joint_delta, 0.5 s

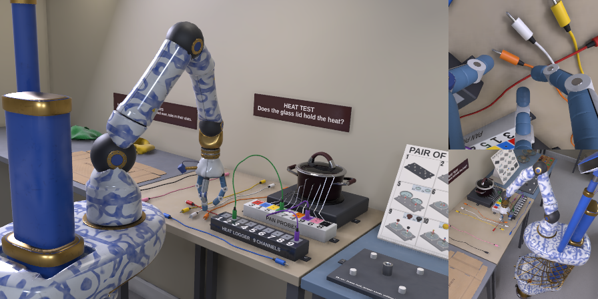R joints 39 28 33 125 -28 32 -1, 429 -62 51, 3 1 -100, 96 26 3, 41, tips 0 -46 147, 17 10 147, -17 9 147. Torso joints 562. Base. Camera -822 -814 590, 84 48 -24, 50 -87 4

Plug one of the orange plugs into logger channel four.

R464536462506461458525500t500500500i500500500m500500500 B500500500
